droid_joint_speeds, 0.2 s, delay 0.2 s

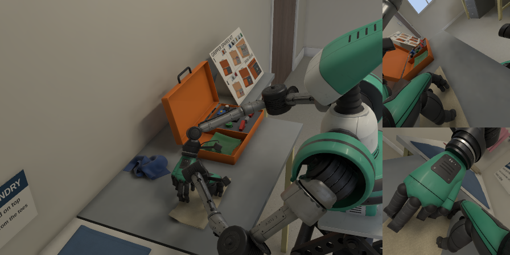R joints 79 20 -90 63 111 -55 -60, 545 16 820, 0 0 -100, -1 100 0, 52, tips 14 14 124, 24 80 125, 6 80 125, -10 40 66, -21 39 59. L joints 48 31 -54 95 76 -70 -46, 446 14 821, -1 -1 -100, 2 100 -1, 52, tips 15 -14 124, 24 -80 125, 6 -80 125, -10 -41 66, -22 -39 59. Torso joints 258. Base. Camera -42 1106 1838, 39 -76 -51, -90 -42 -6

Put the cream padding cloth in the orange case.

[-0.03, -0.02, 0.01, -0.04, 0.00, 0.01, -0.03, 0.46, 0.000, 0.000, 0.000, 0.000, 0.000, 0.000, 0.000, 0.000, 0.000, 0.000, 0.000, 0.000, 0.000, 0.000, 0.000, -0.02, -0.01, -0.01, -0.03, -0.01, 0.02, -0.03, 0.46, 0.000, 0.000, 0.000, 0.000, 0.000, 0.000, 0.000, 0.000, 0.000, 0.000, 0.000, 0.000, 0.000, 0.000, 0.000, 0.000, 0.000, 0.000, 0.00]
